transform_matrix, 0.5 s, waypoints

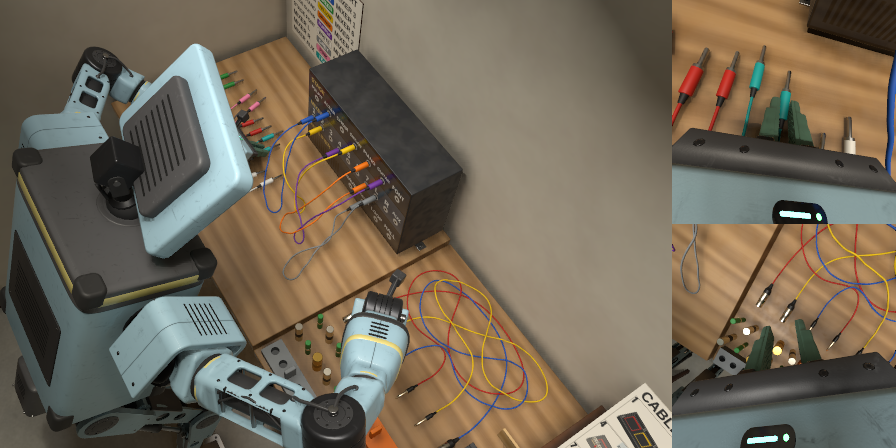R 474 -305 176, 26 27 -93, 70 -71 -1, 30. L 536 346 21, 72 1 -69, 0 -100 -1, 12. Base. Camera 10 -743 1519, 32 43 -84, 84 -53 5
right matrix: 0.662 0.704 0.258 0.474 0.649 -0.710 0.273 -0.305 0.375 -0.014 -0.927 0.176; gripper: 0.030
left matrix: 0.692 0.000 0.722 0.536 -0.008 -1.000 0.008 0.346 0.722 -0.012 -0.692 0.021; gripper: 0.012
base: 0.000 0.000 0.000

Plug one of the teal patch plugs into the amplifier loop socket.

right matrix: 0.661 0.703 0.262 0.474 0.649 -0.711 0.272 -0.305 0.377 -0.010 -0.926 0.176
left matrix: 0.753 0.001 0.658 0.486 -0.002 -1.000 0.004 0.333 0.658 -0.004 -0.753 0.094; gripper: 0.000
